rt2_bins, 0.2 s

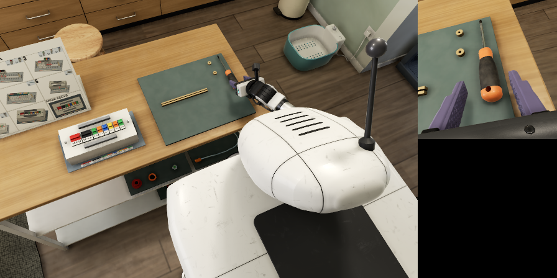R 720 -278 70, 79 1 -61, 1 -100 0, 56. Base. Camera 74 230 1118, 38 -24 -89, -40 -91 8

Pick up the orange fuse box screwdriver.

0 136 128 116 128 128 128 125 128 128 128
